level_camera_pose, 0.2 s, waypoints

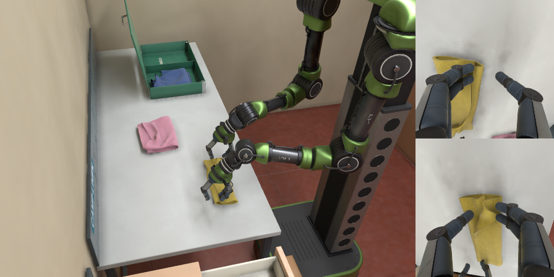R 54 1104 1189, -17 98 -4, 97 17 16, 38, tips 0 -28 146, 12 27 147, -12 27 147. L 35 1111 970, -16 99 -4, -95 -17 -26, 38, tips 0 28 146, 12 -27 147, -12 -27 147. Base. Camera 1953, 0 65 76, 100 -1 0
R513776547483598496597517516038t500500500i500500500m500500500 L509778493484599496405483474038t500500500i500500500m500500500 B500500500

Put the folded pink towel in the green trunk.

R515775546483598496597517516038m500501500
